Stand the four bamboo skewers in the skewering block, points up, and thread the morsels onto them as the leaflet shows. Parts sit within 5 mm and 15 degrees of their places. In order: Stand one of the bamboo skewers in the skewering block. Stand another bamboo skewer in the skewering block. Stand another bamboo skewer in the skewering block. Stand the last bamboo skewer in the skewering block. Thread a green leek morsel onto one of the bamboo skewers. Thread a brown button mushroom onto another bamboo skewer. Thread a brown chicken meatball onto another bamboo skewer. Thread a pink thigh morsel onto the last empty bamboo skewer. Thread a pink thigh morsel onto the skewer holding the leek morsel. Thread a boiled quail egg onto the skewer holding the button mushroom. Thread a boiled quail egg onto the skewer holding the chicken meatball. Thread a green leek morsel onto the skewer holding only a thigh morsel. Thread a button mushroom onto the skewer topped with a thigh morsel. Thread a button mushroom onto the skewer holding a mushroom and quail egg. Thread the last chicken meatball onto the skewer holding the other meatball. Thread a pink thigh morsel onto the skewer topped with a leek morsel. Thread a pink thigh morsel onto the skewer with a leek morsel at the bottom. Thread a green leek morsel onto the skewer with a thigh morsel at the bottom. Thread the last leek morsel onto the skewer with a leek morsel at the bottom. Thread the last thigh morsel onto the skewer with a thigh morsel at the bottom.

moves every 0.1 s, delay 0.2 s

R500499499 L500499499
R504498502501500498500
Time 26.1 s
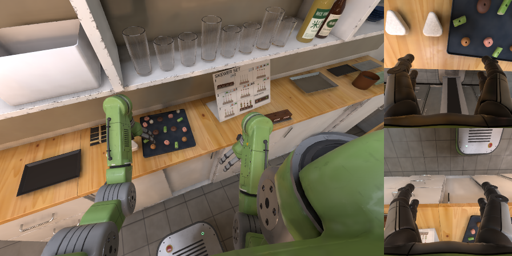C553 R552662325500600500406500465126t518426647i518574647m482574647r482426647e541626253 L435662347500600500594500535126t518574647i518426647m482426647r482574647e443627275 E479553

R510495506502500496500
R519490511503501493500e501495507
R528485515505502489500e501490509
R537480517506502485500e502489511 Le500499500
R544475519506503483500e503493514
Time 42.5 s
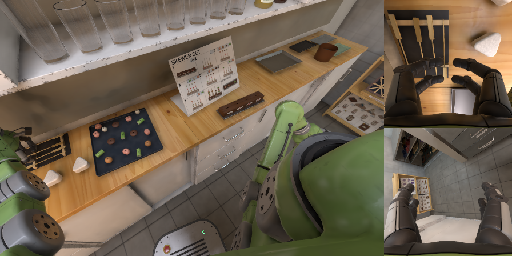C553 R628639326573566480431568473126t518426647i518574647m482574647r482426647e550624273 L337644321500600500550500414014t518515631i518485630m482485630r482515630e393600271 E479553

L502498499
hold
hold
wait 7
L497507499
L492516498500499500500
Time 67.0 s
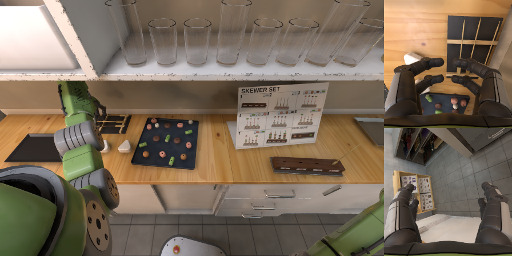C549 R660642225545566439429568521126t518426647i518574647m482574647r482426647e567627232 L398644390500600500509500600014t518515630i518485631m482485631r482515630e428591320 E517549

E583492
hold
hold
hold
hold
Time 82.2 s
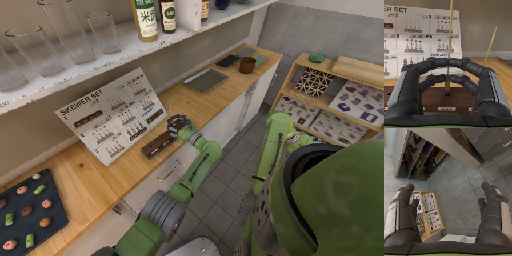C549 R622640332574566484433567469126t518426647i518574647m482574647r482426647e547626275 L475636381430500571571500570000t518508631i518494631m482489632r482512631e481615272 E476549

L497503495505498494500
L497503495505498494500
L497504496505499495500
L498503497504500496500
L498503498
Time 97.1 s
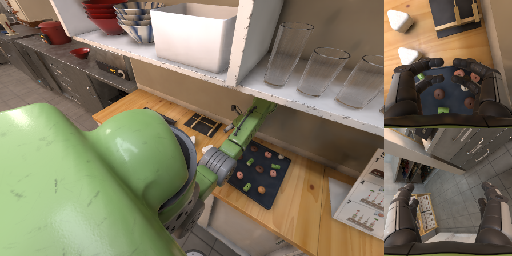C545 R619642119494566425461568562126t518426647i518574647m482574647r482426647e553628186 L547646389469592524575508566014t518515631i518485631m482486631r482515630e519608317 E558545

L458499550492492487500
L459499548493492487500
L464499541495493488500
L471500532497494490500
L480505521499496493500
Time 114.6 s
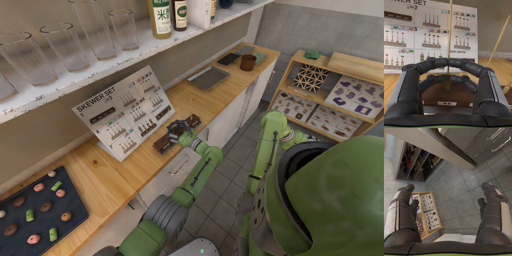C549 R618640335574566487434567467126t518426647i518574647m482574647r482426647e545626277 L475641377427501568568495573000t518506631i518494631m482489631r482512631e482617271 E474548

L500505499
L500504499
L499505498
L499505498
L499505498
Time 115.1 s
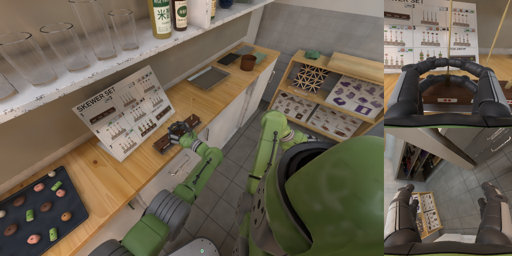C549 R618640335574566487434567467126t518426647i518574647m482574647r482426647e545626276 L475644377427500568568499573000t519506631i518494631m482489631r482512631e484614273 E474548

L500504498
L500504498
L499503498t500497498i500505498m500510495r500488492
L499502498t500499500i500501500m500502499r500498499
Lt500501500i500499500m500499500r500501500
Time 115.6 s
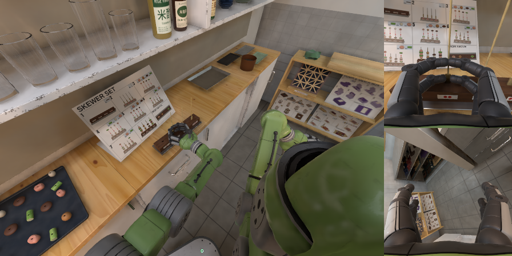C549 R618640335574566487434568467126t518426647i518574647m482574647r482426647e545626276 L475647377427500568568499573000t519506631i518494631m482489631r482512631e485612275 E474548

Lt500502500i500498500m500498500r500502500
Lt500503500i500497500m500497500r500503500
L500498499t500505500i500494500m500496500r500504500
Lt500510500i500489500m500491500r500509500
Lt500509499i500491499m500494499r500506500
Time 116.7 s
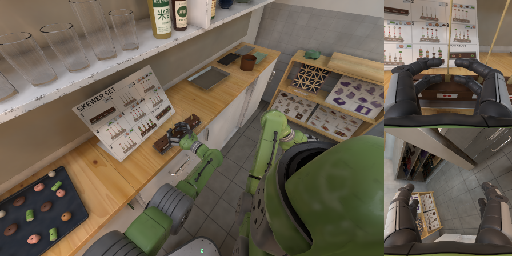C549 R618640335574566487434567467126t518426647i518574647m482574647r482426647e545626277 L476647377427500568568499573020t519519631i518482631m482481631r482519631e486611276 E474548

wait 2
L506496492
L513493485500499499500t500503500i500497500m500497500r500503500
L511491478500497498500t500508501i500491500m500492500r500509500
L503489474499495497500t500513501i500486500m500487500r500514500
L486491473498491494500t500514506i500483508m500483508r500517508
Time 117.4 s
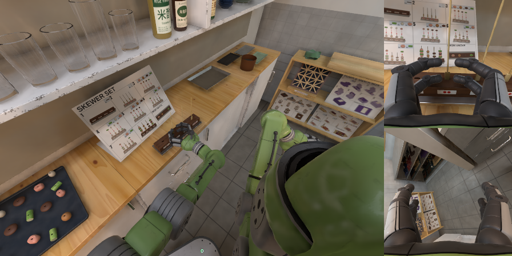C549 R618640335574566486434567467126t518426647i518574647m482574647r482426647e545626276 L478646375426501568568498574021t519519630i518482631m482481631r482519631e486613273 E474548

L470493473497487491500t500515512i500482515m500482515r500518515
L457494471497483488500t500517514i500481514m500481514r500518514
L450494468496481486500t500518510i500485508m500485508r500516508
L446494467496480486500t500518504i500483503m500483503r500517503
L444494466496480486500t500517501i500482501m500482501r500518501
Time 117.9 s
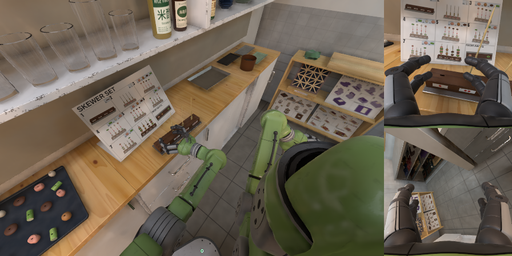C549 R618640335574566486434567467126t518426647i518574647m482574647r482426647e545626277 L469643361417514554553494584069t519541643i518457644m482457644r482544644e480622263 E474548

L443494466496480486500t500519500i500481500m500481500r500519500
L443495467495480486500t500516499i500485499m500485499r500515499
L442495468495481485500
L441495468496481485500m500496500
L441495468496481486500
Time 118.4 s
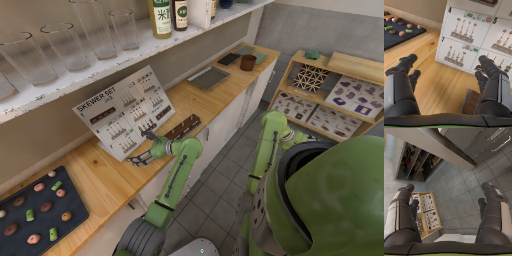C549 R618640336574566486434567467126t518426647i518574647m482574647r482426647e545626277 L441641343411540523521491597125t519571647i518430647m482430647r482571647e467624258 E474548

L441496468496481486500
L439498471496481485500
L438499475495481484500
L441502485495482485500
L447505495496484487500
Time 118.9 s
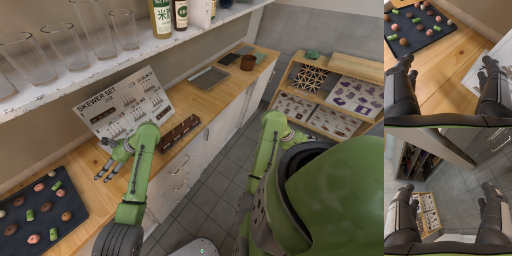C549 R619640336574566487434567467126t518426647i518574647m482574647r482426647e546626277 L411640327423564492488497599126t519575646i518426646m482426647r482574646e453621258 E474548

L460506503497487490500
L473504505497491493500
L485502504498495496500
L492501502500498498500
hold
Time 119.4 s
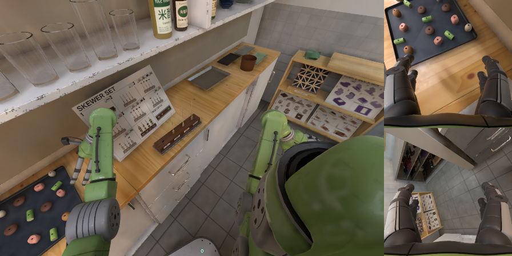C549 R619640335574566487434568467126t518426647i518574647m482574647r482426647e546626277 L388643324444577469463511592126t519575646i518426646m482426647r482574646e439611270 E474548

hold
L500499499500500500500
hold
hold
hold
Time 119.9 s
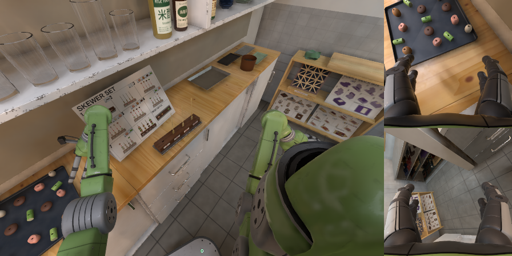C549 R619640335574566487434568467126t518426647i518574647m482574647r482426647e546626277 L386643325446578467462512592126t519575646i518426646m482426647r482574646e437609272 E474548

hold
B500504504
B500516515
L498500498 B499532530
B499545543
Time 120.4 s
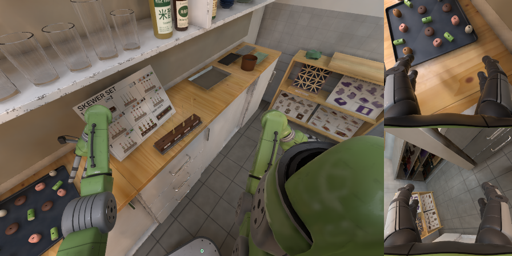C549 R618641335574566486434567467126t518426647i518574647m482574647r482426647e545626276 L385643325446577467461512592126t519575646i518426646m482426647r482574646e437609272 E474548

B498553550
B498553550
B498547543
B499533531
B499516516
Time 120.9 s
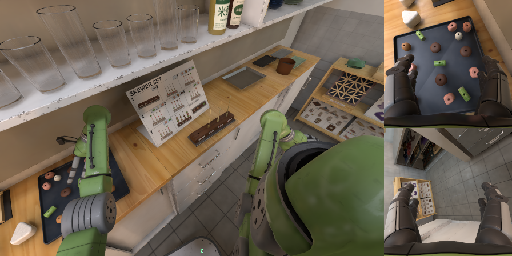C549 R619639335575565487435568467126t518426647i518574647m482574647r482426647e551626277 L386644325447578467461512591126t519575646i518426646m482426647r482574646e442610274 E474548

hold
hold
hold
hold
hold
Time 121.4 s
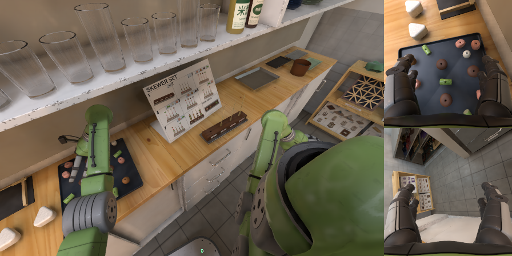C549 R619641335574566486434567467126t518426647i518574647m482574647r482426647e545626277 L386643325446577467462512592126t519575646i518426646m482426647r482574646e436609271 E474548

hold
hold
hold
hold
hold
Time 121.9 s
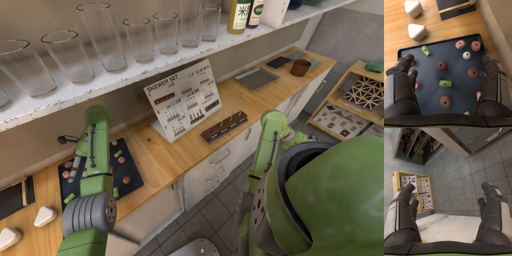C549 R619640335574566487434568467126t518426647i518574647m482574647r482426647e546626277 L386643325446578467461512592126t519575646i518426646m482426647r482574646e438609272 E474548

E504500
E521499
E549497
E583495
E615493
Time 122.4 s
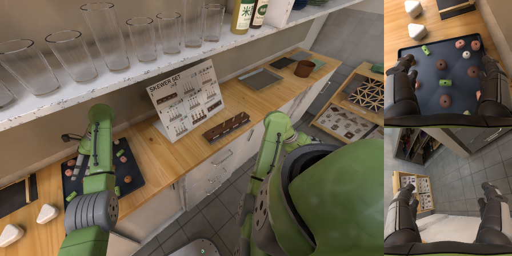C549 R623640330573566484433568470126t518426647i518574647m482574647r482426647e548626275 L390643330445578469465512593126t519575646i518426646m482426647r482574646e439609274 E476548

E639491
E653491
E655490
E647491
E628492
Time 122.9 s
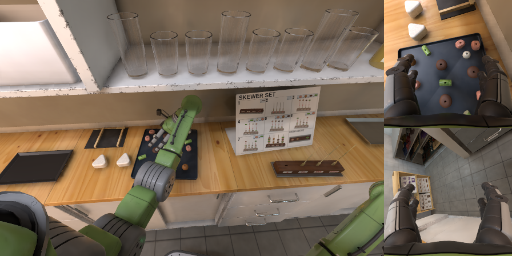C546 R660641236549566443428567516126t518426647i518574647m482574647r482426647e566627236 L473644375437578509528512595126t519575646i518426646m482426647r482574646e479610301 E513546

E599494
E564496
hold
hold
hold
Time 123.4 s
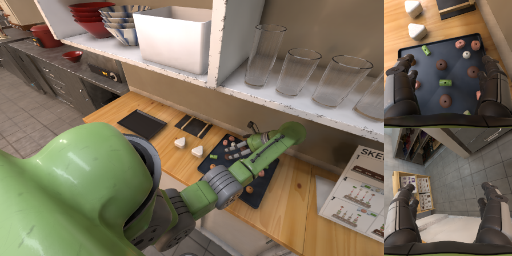C544 R639642147510566425448567553126t518426647i518574647m482574647r482426647e560628198 L558645365452578541575512565126t519575646i518426646m482426647r482574646e523611300 E546544

hold
hold
hold
L492499508498499498500
L484499517496497495500
L476498527494495492500
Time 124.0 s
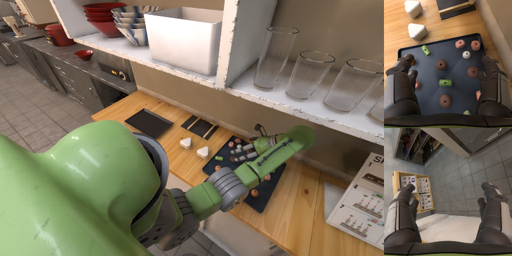C544 R636642143508566425450567554126t518426647i518574647m482574647r482426647e560628196 L561645364454578542577512562126t519575646i518426646m482426647r482574646e525611299 E548544

L470498534493494491500
L465498539492493489500
L463498540491493488500
L461497540491493488500
L461497540492494487500
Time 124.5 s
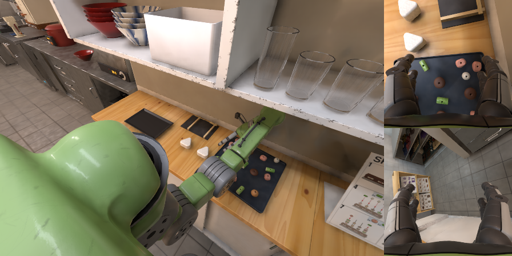C544 R636642143508566425450567554126t518426647i518574647m482574647r482426647e560628196 L548645380463589528572508569126t519575646i518426646m482426647r482574646e518611309 E548544

L461497540492494487500
L460498540493493487500
L460498539493493487500
L462499539493494487500
L467498536495495488500
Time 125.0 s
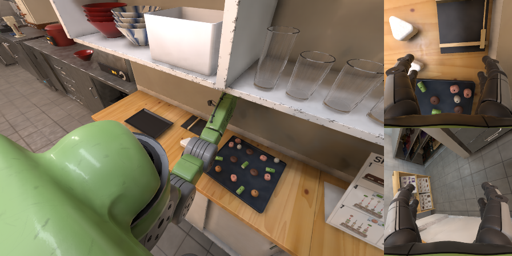C544 R636642143508566425450568554126t518426647i518574647m482574647r482426647e560628196 L528645400482598510564505576126t519575646i518426646m482426647r482574646e507606327 E548544

L474500531497496490500
L483506521498497493500
L490511512499498495500
L496512504
L500509499
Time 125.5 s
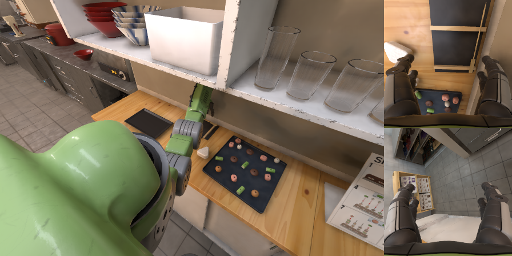C544 R636642142508566425450568554126t518426647i518574647m482574647r482426647e560628196 L516646416499600499559501581126t519575646i518426646m482426647r482574646e496598342 E548544

L501504498
hold
hold
hold
hold
hold
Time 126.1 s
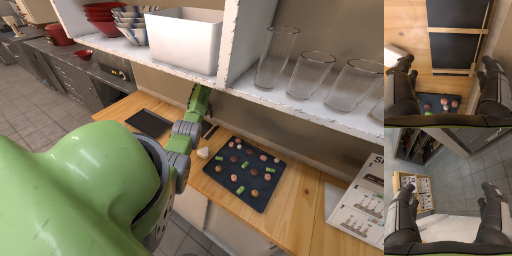C544 R636642142508566425450568554126t518426647i518574647m482574647r482426647e560628196 L515650417500600500558500581126t519575646i518426646m482426647r482574646e495600343 E548544

L500499498
hold
L500499498
L500499498
hold
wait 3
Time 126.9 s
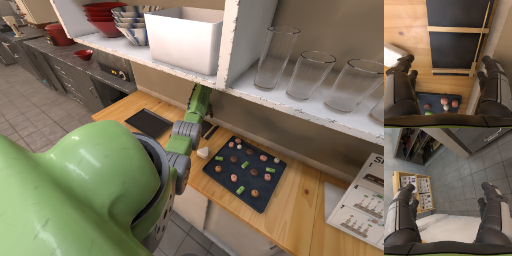C544 R636642142508566425450568554126t518426647i518574647m482574647r482426647e560628196 L515650416500600500558500581126t519575646i518426646m482426647r482574646e495600343 E548544

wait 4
L502505501
L504511503
L506517503500501500500
L506519504
L504517502
L502512500
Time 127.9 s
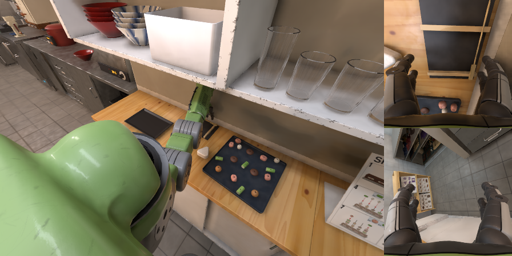C544 R636642142508566425450568554126t518426647i518574647m482574647r482426647e560628196 L517655418500600499559501581126t519575646i518426646m482426647r482574646e496600344 E548544

L500508499
L499504499t500497500i500502500m500503500r500497500
L498501498t500495501i500507502m500506502r500493502
L498500497t500497500i500503500m500502500r500498500
L497499496t500498500i500501500r500499500
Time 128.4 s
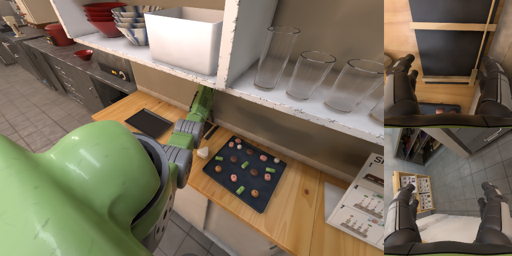C544 R636642142508566425450568554126t518426647i518574647m482574647r482426647e560628196 L518661419500600500559500581126t519573646i518428646m482428647r482572647e497600344 E548544

L497499495t500496502i500506502m500506502r500494502
L497499494t500499500i500502500m500500499r500499500
L497499494t500494499i500507499m500506499r500494499
L496499495t500491499i500507499m500508499r500492499
L496499495t500490499i500509499m500510499r500491499
